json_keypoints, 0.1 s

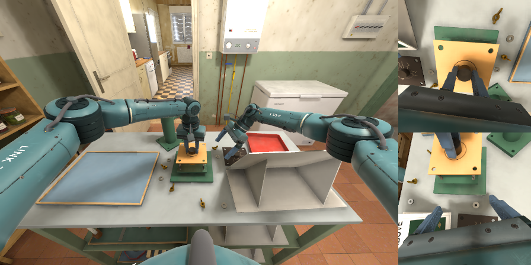R 582 -101 93, -14 55 -82, 97 25 1, 110. L 548 41 108, -1 -1 -100, 16 99 -1, 33. Base. Camera 116 2 523, 80 1 -59, 2 -100 0
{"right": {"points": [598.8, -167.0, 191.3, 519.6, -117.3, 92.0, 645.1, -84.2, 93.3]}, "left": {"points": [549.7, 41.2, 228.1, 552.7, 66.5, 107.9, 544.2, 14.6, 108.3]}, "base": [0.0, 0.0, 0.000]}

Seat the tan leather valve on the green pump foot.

{"right": {"points": [598.8, -167.3, 191.3, 519.6, -117.6, 91.9, 645.2, -84.5, 93.3]}, "left": {"points": [549.7, 41.1, 225.1, 552.1, 62.3, 104.9, 544.9, 18.8, 105.2]}, "base": [0.0, -0.1, 0.000]}
